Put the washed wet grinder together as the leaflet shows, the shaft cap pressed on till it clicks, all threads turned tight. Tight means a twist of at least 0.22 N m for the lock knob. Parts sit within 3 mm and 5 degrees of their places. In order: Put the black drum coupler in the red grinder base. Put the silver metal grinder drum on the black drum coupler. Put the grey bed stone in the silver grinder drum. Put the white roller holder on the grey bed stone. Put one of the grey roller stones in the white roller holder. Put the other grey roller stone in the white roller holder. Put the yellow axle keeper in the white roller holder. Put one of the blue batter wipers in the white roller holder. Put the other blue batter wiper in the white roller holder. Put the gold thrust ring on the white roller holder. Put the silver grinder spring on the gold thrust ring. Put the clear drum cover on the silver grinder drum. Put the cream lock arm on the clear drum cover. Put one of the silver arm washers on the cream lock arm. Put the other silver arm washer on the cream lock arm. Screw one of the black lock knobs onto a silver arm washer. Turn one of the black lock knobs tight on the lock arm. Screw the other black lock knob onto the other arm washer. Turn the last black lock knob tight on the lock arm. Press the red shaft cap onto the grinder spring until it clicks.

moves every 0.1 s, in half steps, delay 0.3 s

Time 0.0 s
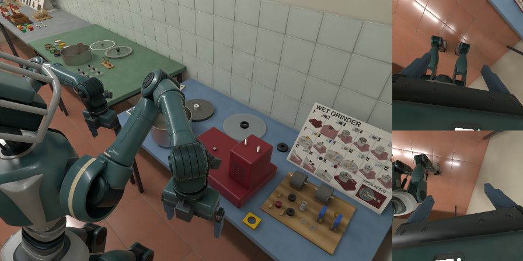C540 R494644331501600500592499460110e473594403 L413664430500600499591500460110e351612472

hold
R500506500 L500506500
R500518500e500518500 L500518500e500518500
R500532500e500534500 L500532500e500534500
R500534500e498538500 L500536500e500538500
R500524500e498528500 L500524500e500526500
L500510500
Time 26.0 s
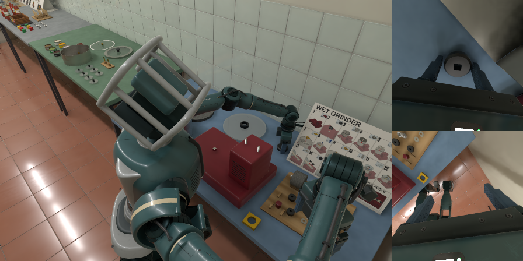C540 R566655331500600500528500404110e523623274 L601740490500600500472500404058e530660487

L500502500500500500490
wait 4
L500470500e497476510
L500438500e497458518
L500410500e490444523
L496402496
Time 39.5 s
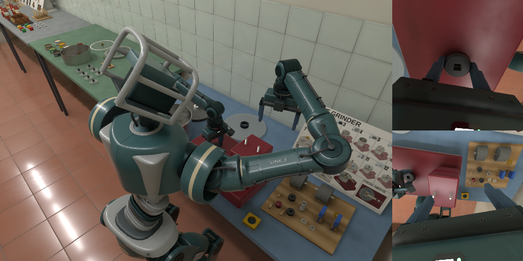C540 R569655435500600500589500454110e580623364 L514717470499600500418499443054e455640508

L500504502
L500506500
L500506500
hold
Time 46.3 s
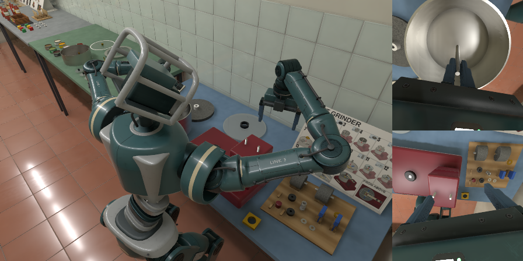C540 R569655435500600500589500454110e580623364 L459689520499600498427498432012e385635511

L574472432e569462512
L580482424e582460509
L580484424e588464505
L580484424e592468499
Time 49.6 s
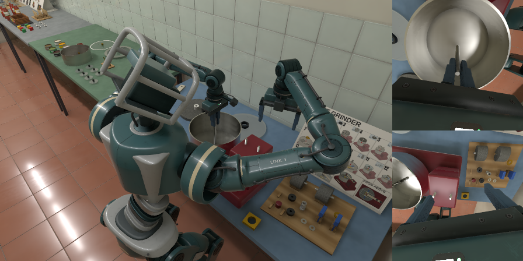C540 R569655435500600500589500454110e580623364 L514681470500600499427500431012e449617505

L498506498
hold
hold
hold
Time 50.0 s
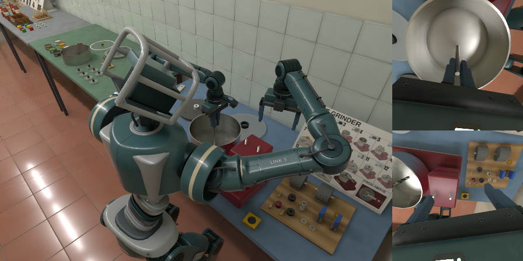C540 R569655435500600500589500454110e580623364 L514683470500600500427500431012e449618505

L500504500500500500526
hold
hold
hold
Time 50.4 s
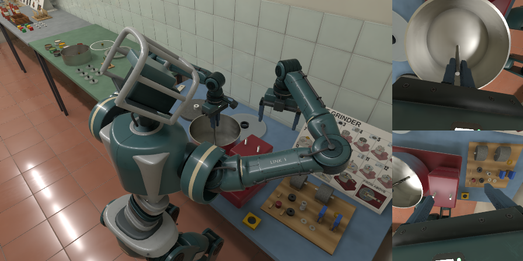C540 R569655435500600500589500454110e580623364 L514684470500600499427499431012e449619505

hold
hold
hold
hold
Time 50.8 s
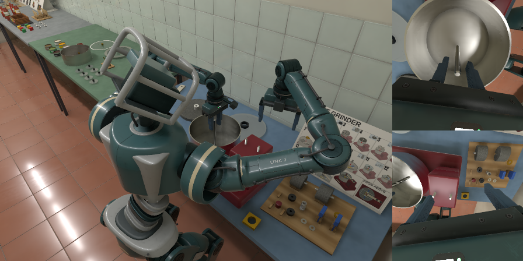C540 R569655435500600500589500454110e580623364 L514684470500600499427499431038e449619505

L500488500
L500470500e494482494
L500440500e489468489
L497420508502502500518e485466489
L491438543504508502500e478480500
L483476583506512506500e471500514
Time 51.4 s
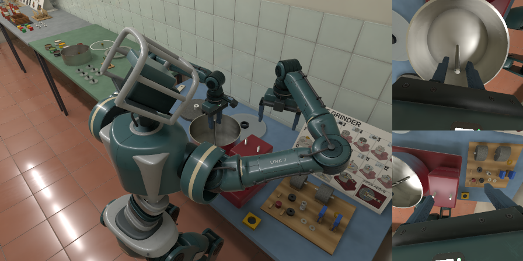C540 R569655435500600500589500454110e580623364 L514682470500600499427499431038e449617505

L480510605507514509500
L480530605509514507500
L480542603511514507500
L480546603511514507500
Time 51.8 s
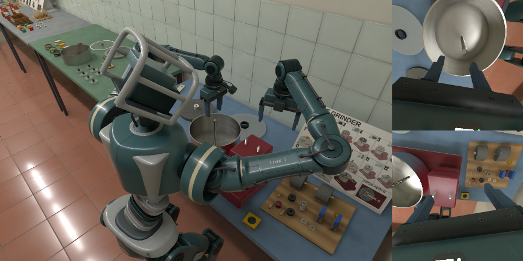C540 R569655435500600500589500454110e580623364 L512670479498600502424500435056e444613505

L480548603509514507500e478524518
L482548601510514505500e481522515
L482550599512514505500e483526515
L482552597512514505500e485530515
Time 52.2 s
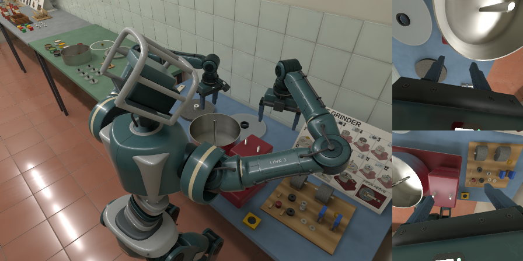C540 R569655435500600500589500454110e580623364 L507678501493599509418499443056e438620510

L482552597512514503500e487528513
L482552599510514503500e487530511
L482552599510514503500e493528509
L482554597512514503500e495532510
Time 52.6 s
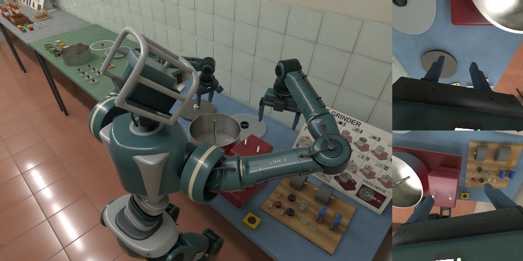C540 R569655435500600500589500454110e580623364 L503689522490598517412499452056e434625513

L482552599512514503500e499532508
L482552599512514503500
L484552597512514503500
L484552595512514503500
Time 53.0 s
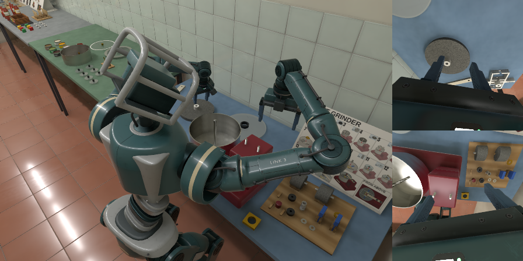C540 R569655435500600500589500454110e580623364 L498700543490596525407500462056e432632515

L487552591510512503500
L487550581510512503500
L494544548
L501534516
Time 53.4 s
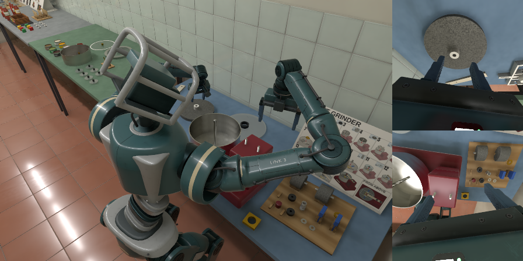C540 R569655435500600500589500454110e580623364 L494712564490594533404499472056e433640517

L504520500
hold
hold
hold
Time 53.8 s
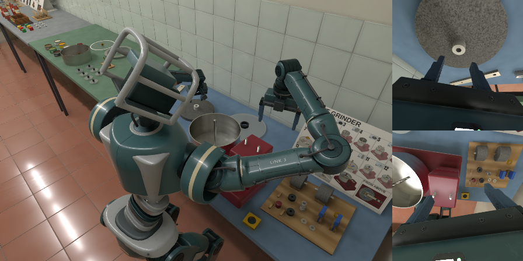C540 R569655435500600500589500454110e580623364 L491721575490592538403499477056e437648516

hold
hold
L500520500
L500542500
L500552498e512522495
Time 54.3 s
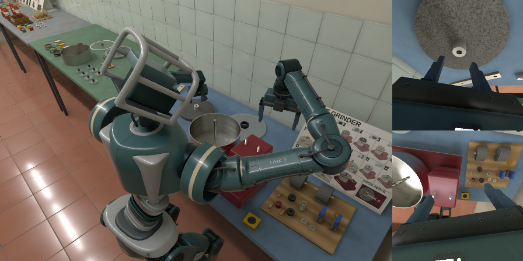C540 R569655435500600500589500454110e580623364 L492722575490592538403499477056e437648516

L500546500
L500532500
L500522500
L502510500
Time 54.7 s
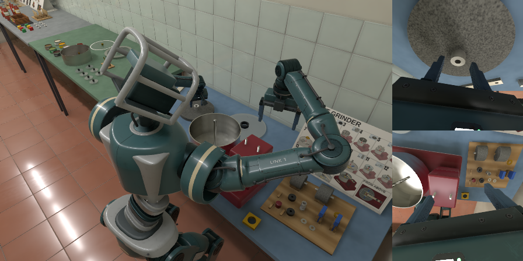C540 R569655435500600500589500454110e580623364 L492730575490592538403499477056e439652516

hold
hold
L498500500500500500460
L498500500500500500460
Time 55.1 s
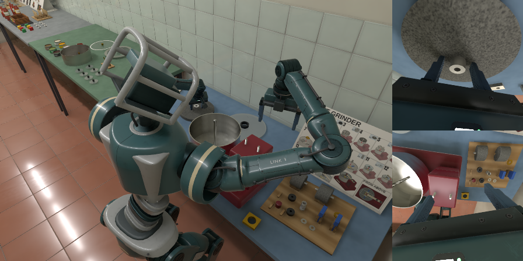C540 R569655435500600500589500454110e580623364 L492734575490592538403499477056e440655515

L500500500500500502460
L500500500500500500460
L500500500500500500463
hold
hold
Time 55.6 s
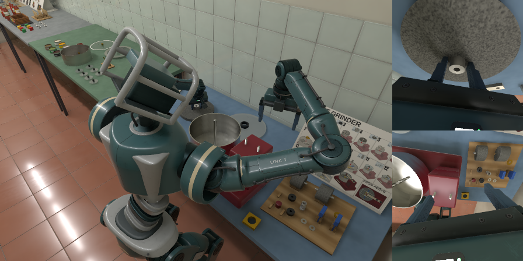C540 R569655435500600500589500454110e580623364 L492734575490592538403499477037e440655515

hold
L500468502
L500434502
L504394504
L506374496e481430507
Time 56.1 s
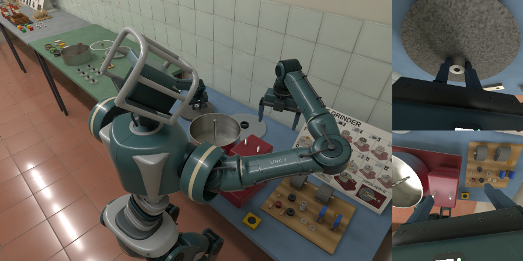C540 R569655435500600500589500454110e580623364 L492734575490592538403499477030e440655515

L508370479504498498500e480424504
L511384461502494498500e480432500
L515400439502490498500e484442497
L518414421502488500500e491448493
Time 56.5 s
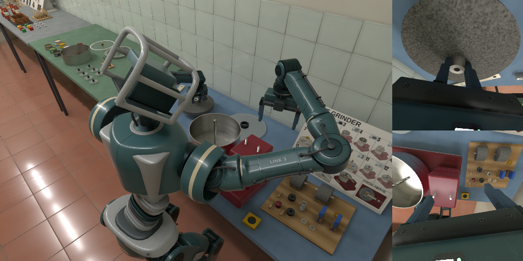C540 R569655435500600500589500454110e580623364 L491720575490593537403498477029e437646516

L519420411502488500500e495452492
L519418411502490498500e499446488
L519418411502490498500e505450486
L519418409502488498500e511450483
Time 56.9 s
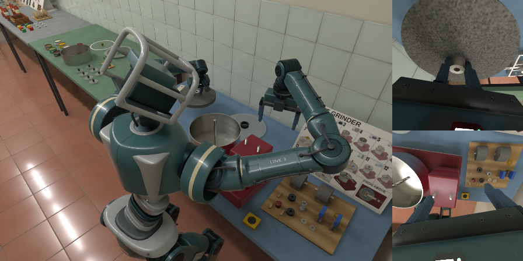C540 R569655435500600500589500454110e580623364 L494701563487592536404498470029e433635516

L519420407502488500500e516454481
L519422407504488500500e520456478
L522424405504488498500e524458476
L520430403502488498500e526460474
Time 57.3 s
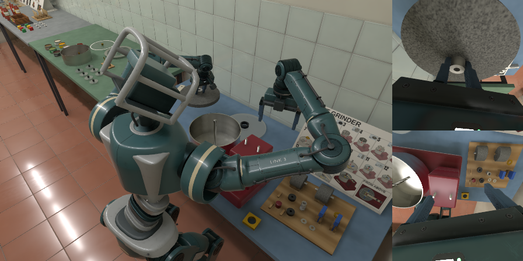C540 R569655435500600500589500454110e580623364 L498688545484593534407498462029e434625513

L520434401502488500500e530460470
L520440399502488500500e535462467
L520444397502486500500e537464465
L520450395502486500500e539462459
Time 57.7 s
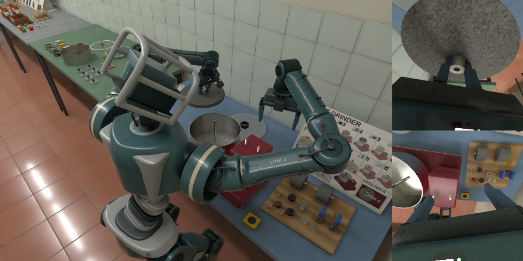C540 R569655435500600500589500454110e580623364 L502675526481592533412499453029e438617509

L521458393502486500500e540452447
L521466389502486500500e543456443
L521472389502486500500e545468445
L521476391502486500500e546478446
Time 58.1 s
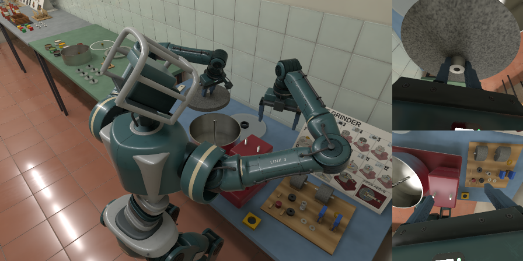C540 R569655435500600500589500454110e580623364 L507666505477592531417498444029e446611502

L520480397500488500500e544484447
L517486411500490500500e538490453
L508502446502494500500e524498472
L502514480e513504491
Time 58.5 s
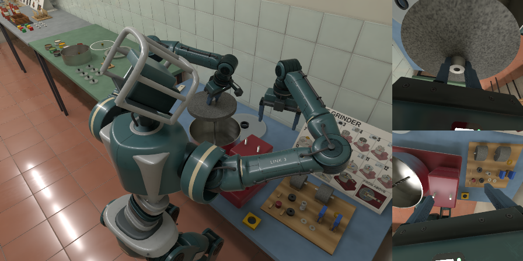C540 R569655435500600500589500454110e580623364 L512662482474592529424499435029e456604491

L500510500e504504500
Le502500500
hold
hold
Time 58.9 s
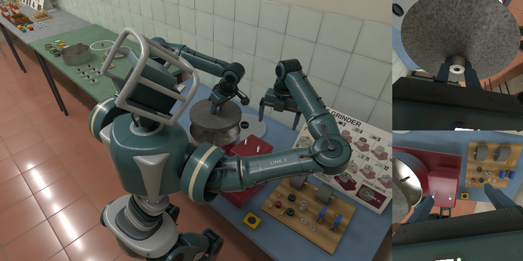C540 R569655435500600500589500454110e580623364 L514664470473592528427499432029e462604486

hold
hold
L498502496
L498514496504498502500e504504496
L498514498e504504496
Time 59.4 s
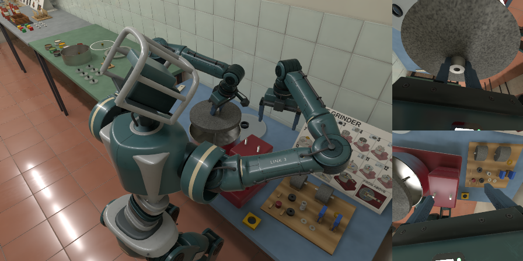C540 R569655435500600500589500454110e580623364 L514665470473592528427499432029e462604486

L500504498502500500500e502502498
L500498496
L500498496
L500496498
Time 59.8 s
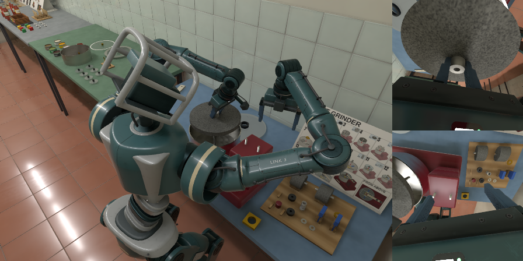C540 R569655435500600500589500454110e580623364 L514668470472592528428499431029e463606486

hold
hold
hold
hold
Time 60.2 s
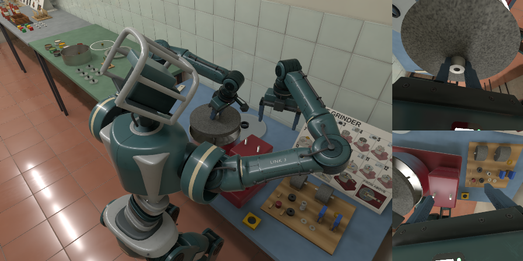C540 R569655435500600500589500454110e580623364 L514670470472592528428500431029e463607487

hold
L498488496
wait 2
L500488498
hold
L500492498e500496496
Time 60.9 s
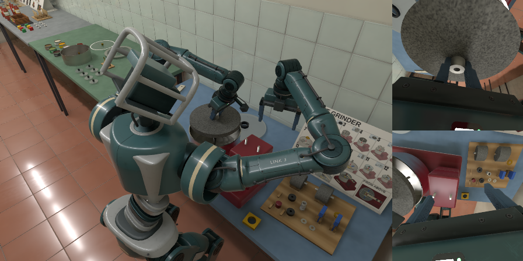C540 R569655435500600500589500454110e580623364 L514670470472592528428500431029e463606487

L500514498e506504498
L500538498e510514503
L500550498e514520503
L500548498e514522503
L500546498e514522503
L500546498e514522501
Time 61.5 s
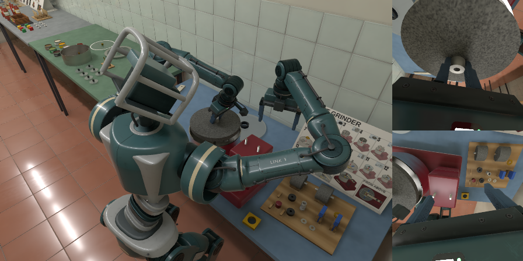C540 R569655435500600500589500454110e580623364 L514677470472592529428500431029e464608487

L500546498e514520499
L500548496e516524499
L500548496e516526499
L500548498e516526499
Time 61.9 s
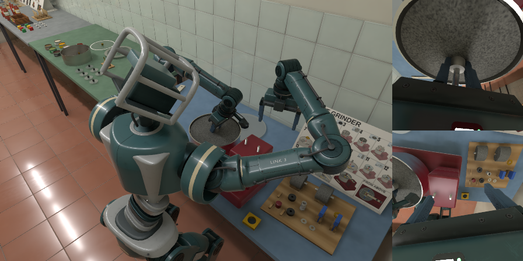C540 R569655435500600500589500454110e580623364 L514689470472592529428500431029e467614489

L500546498e514522497
L500542498e514524497
L500528498e510518497
L500512498e506508496
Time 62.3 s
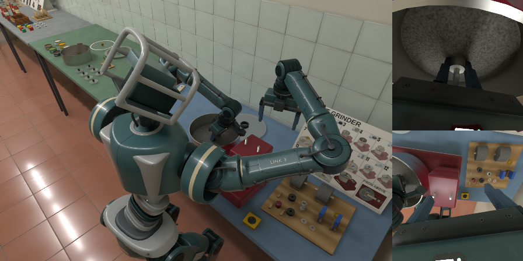C540 R569655435500600500589500454110e580623364 L514702470472592529428500431029e470620489

Le502498496
hold
L500490498
hold
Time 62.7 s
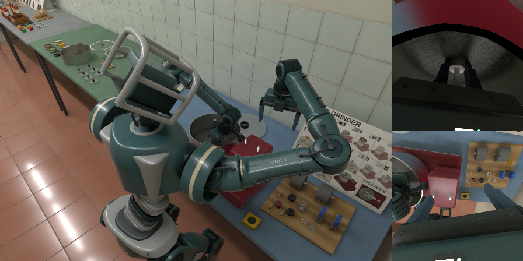C540 R569655435500600500589500454110e580623364 L514709470472592528428499431029e473625489

L498500500500500500519
hold
hold
hold
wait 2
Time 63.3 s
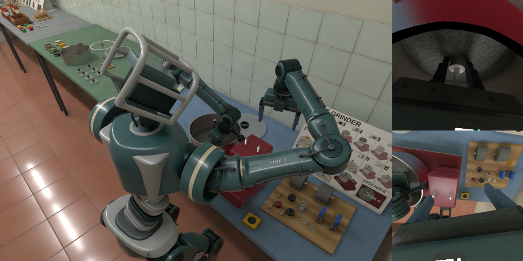C540 R569655435500600500589500454110e580623364 L514709470472592528428500431041e472625489

hold
hold
L500502500
L502502500
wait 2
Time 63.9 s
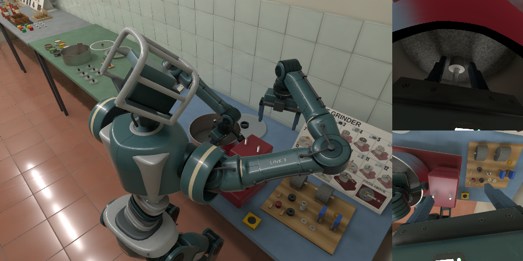C540 R569655435500600500589500454110e580623364 L514709470472592529428500431048e473625489

hold
L500488500
L500470500500502500500
L500436500e484460497
L500408500e476446496
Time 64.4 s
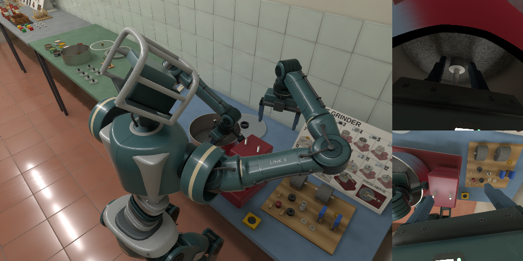C540 R569655435500600500589500454110e580623364 L514710470472592529428499431048e473625489

L500392500e472444496
L500392500e470448494
L500392502e473452490
L496398504500498500508e473456492
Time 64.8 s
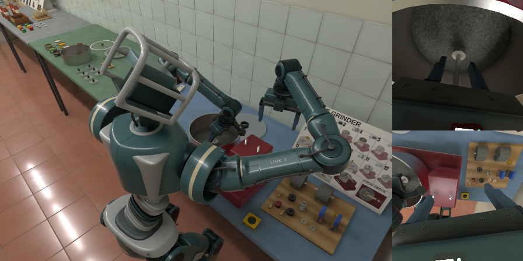C540 R569655435500600500589500454110e580623364 L514697470473592529427500432048e470618489

L474428524500492500500e461466511
L450464546500486502500e447480532
L433502563500480502500e436494547
L426526568500478500500e432504553
